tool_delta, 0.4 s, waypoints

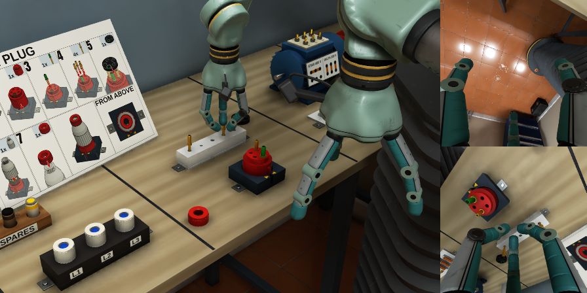R 17 610 1076, 1 100 0, -88 1 47, 15, tips 0 -16 147, 13 8 147, -13 8 146. L 169 424 589, 0 100 0, -7 0 100, 142, tips 0 82 147, 71 -41 147, -71 -41 147. Camera 729, 1 53 85, 100 -2 0

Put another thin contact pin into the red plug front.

R516577522499500484502t500500500i501500500m499500500 L500500500500500500500
